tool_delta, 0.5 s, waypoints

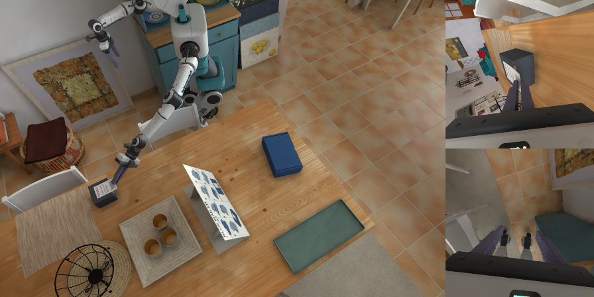R -731 1223 1411, 14 99 1, -11 1 99, 90. L -616 1346 576, -54 48 -69, 44 86 25, 7. Base. Camera 1429, -1 86 50, 100 1 0

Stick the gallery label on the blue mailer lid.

R500500500500500500500 L498492497500500500493 B500500500
